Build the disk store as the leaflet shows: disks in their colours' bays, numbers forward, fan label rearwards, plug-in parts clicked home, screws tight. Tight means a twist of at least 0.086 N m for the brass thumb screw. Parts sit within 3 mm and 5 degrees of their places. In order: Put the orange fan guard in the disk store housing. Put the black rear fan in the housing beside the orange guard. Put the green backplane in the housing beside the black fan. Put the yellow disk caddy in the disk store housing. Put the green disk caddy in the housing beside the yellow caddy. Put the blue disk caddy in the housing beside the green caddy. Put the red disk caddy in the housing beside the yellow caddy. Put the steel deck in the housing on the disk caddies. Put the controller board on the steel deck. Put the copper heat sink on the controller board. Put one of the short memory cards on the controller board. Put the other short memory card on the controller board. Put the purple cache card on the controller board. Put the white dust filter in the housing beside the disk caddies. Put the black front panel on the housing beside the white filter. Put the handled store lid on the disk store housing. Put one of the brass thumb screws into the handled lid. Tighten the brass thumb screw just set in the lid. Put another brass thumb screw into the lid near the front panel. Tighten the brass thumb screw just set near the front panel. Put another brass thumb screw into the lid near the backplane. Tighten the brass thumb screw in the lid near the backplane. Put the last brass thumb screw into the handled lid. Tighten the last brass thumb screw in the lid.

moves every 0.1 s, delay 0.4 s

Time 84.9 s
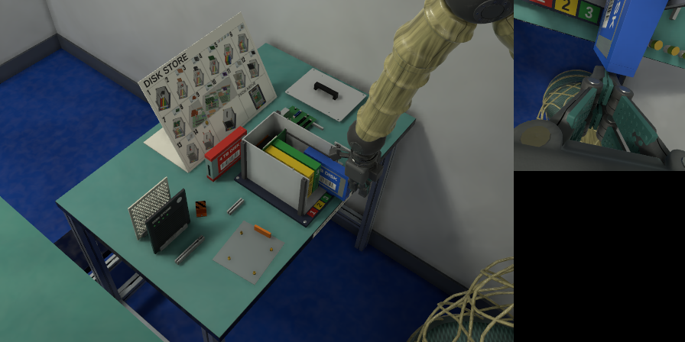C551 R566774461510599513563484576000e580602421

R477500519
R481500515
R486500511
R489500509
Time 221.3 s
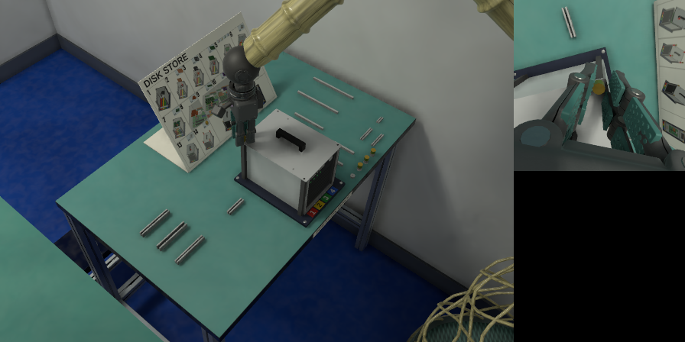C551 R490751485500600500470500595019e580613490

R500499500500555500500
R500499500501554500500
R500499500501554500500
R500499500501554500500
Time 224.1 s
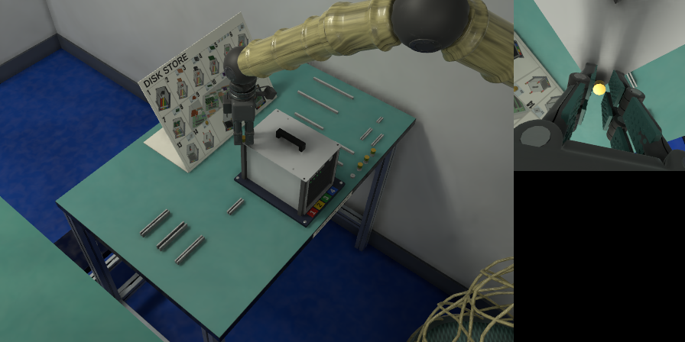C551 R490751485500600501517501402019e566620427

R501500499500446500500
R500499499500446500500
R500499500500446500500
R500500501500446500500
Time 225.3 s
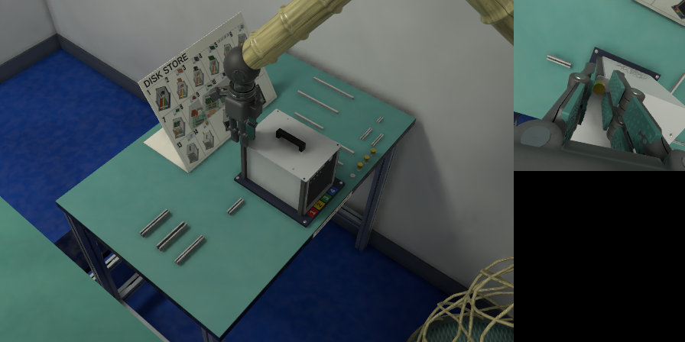C551 R490751485500600501546500589019e576609473

R500499500500480500490
R500499499500498500500
R501500499500514500500
R500500500500533500500
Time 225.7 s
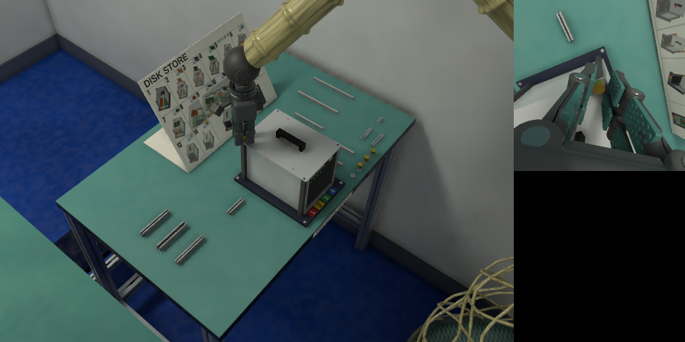C551 R490751485500600500471500596019e580612488

R500500500500547500500
R500499500500554500500e493493467
R500499500500555500500
R500499500500555500500
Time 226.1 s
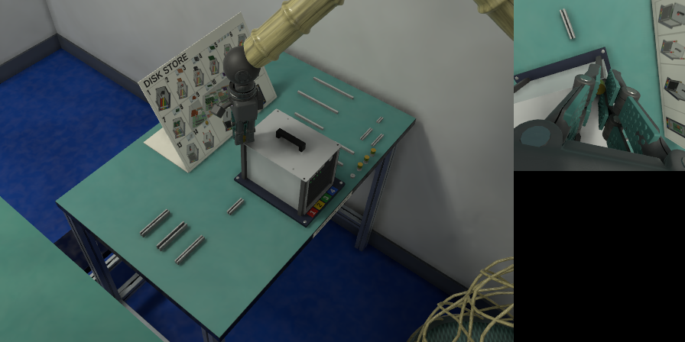C551 R490751485500600500476500597010e580613489

R500499500501555500500
R500499500501555500500
R500499500501554500500
R500499500500554500500
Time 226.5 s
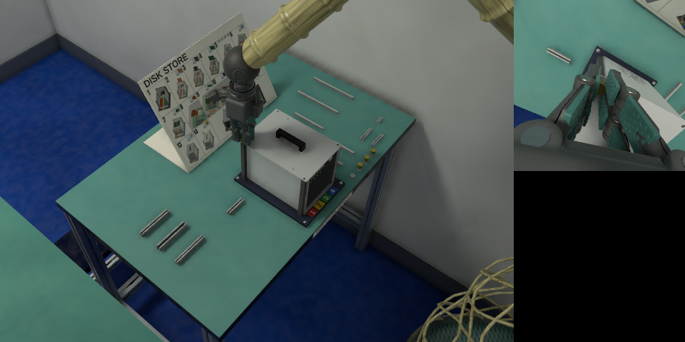C551 R490751485500600499553501585010e577610476

R500499500500554500500
R500499500501554500500
R500499500501554500500
R500499500500555500500
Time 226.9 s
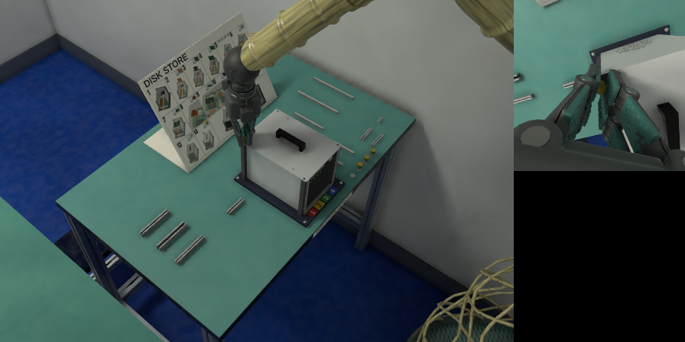C551 R490752485500600500598500518010e573610459

R500499500500555500500e493512467
R500499500501554500500
R501499499501554499500
R500499499500554500500
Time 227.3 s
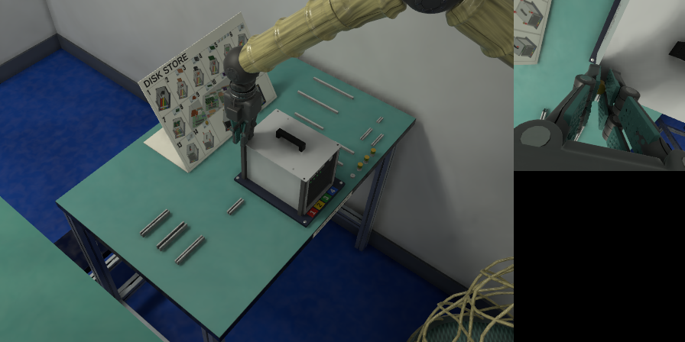C551 R490752485500600500580500440010e570613443

R501499499500551500500
R501499500501538500500
R501499500501522500500
R500499499500509500500
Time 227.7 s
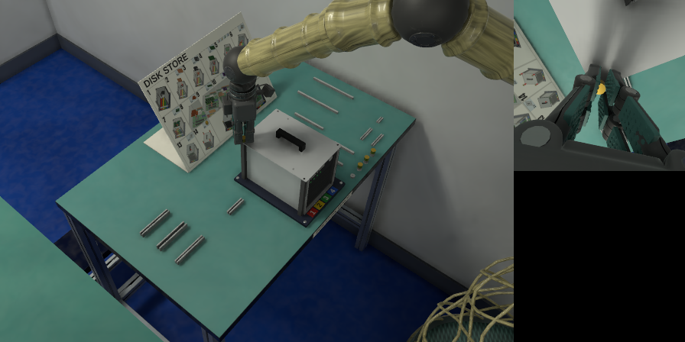C551 R490752485500600500509499400010e567619429

hold
hold
hold
hold
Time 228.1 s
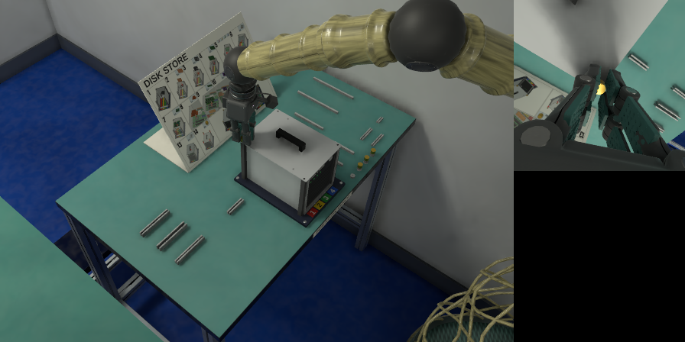C551 R490752485500600500462500408010e565624421

R500499499500492500509
R500499499501482500500
R501499500501467500500
R501500500500453499500
R500500500500446499500
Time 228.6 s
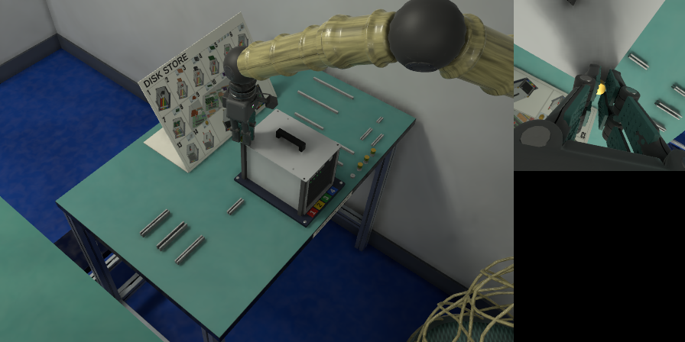C551 R490752485500600500462500407010e565625420

R500500501500445500500
R501499500500446500500
R500499500500446500500
R500499500500446500500
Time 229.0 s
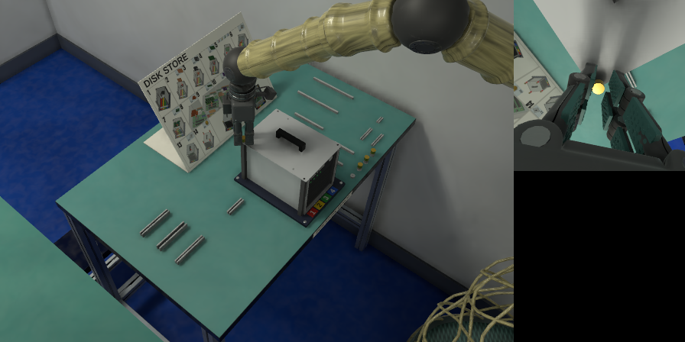C551 R490751485501600500518500402019e566620427

R500500500500446500500
R500500500500446500500
R501500500500446499500
R500499500500445499500
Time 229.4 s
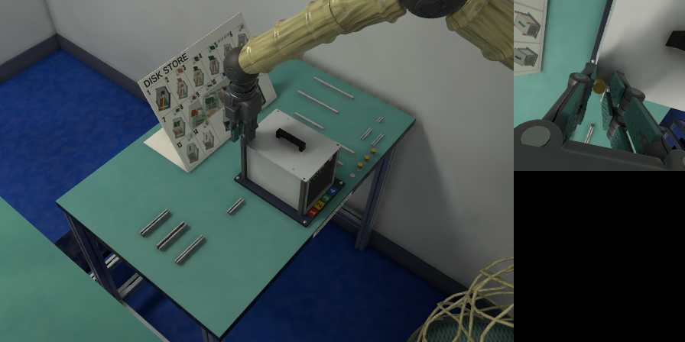C551 R490751485500600501584500446019e569614441

R500499500500445500500
R500500500500446500500
R500500499500446500500
R500499499500446500500
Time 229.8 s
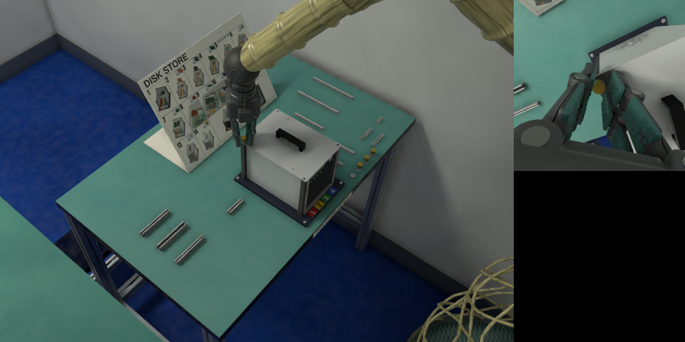C551 R490752485501600500597499526019e572610456

R501500500500446500500
R501500500500446500500e509507540
R500500500500449500500
R500500500500463500500
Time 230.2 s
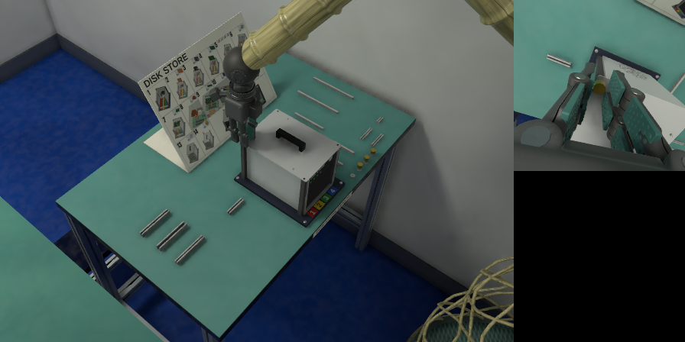C551 R490751485500600500546500589019e576610472

R500500500500480500490
R500499498500498500500
R500499499500514500500
R500499500500533500500
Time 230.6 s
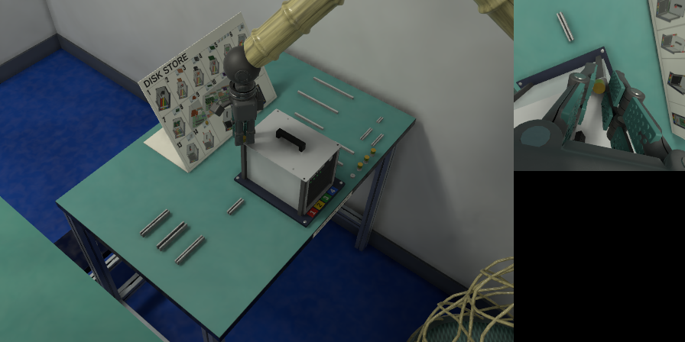C551 R490751485500600500471500596019e580612488

R500499500500548500500
R500499500500554500497
R500499500500555500500
R500499500500555500500
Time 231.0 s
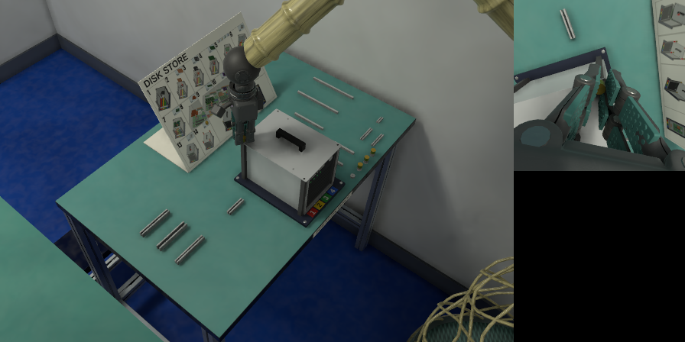C551 R490752485500600500476500597010e580613489

R500499500501554500500e492498463
R500499500501554500500
R500499500500555500500
R500499500500555500500
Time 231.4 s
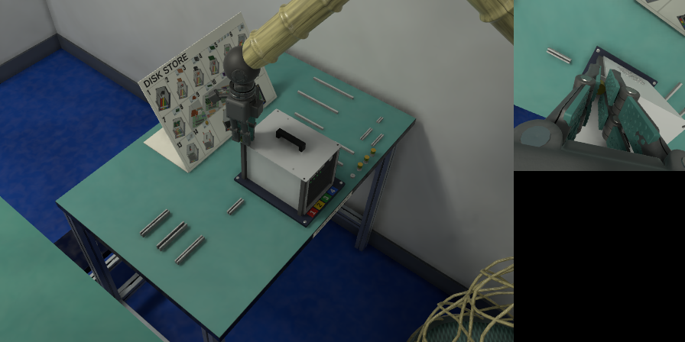C551 R490752485500600499554501584010e576610475

R500498500501554499500
R500498500501554499500
R500498500500554500500
R501498500501554500500
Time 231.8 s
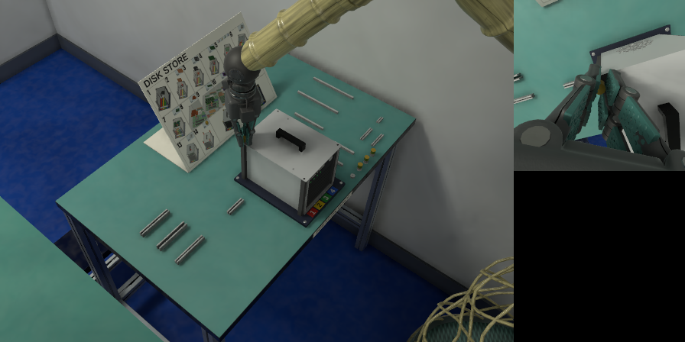C551 R490752485500600499598500517010e573610460

R501498500501554500500
R500498499501555500500
R500498499500555500500
R501498500500554500500
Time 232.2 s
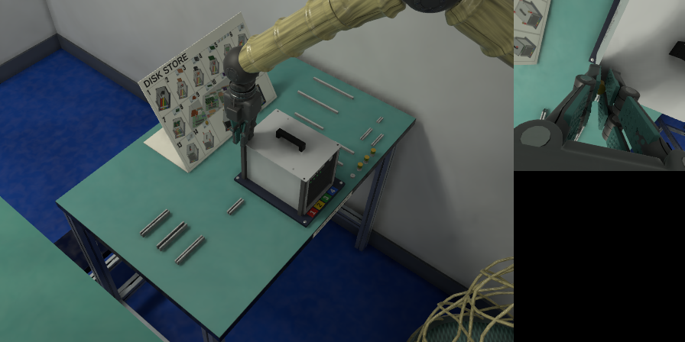C551 R490752485500600499580499440010e570613444

R501498500501551500500
R501498499501537500500
R500498499501522500500
R500498500500510500500
